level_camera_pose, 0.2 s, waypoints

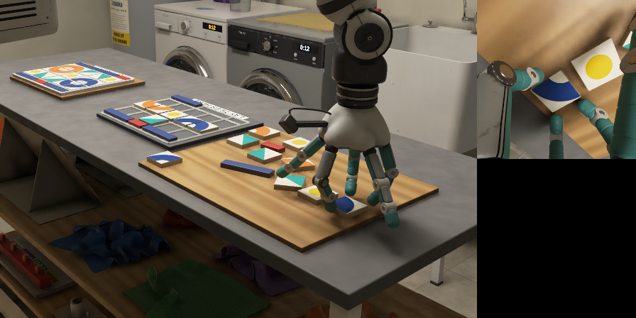R 173 404 898, 0 100 1, 78 0 63, 58, tips 0 -37 147, 111 -36 131, 22 30 147, -22 30 147, -112 -36 129. Base. Camera 436, 0 36 93, 100 -1 0
R543601475500600501578500563058t500500500i500500500m500500500r500500500l500500500 B500500500

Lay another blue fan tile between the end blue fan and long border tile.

R543603475500600501577500564051t500505500i501499498m497495500r503496500
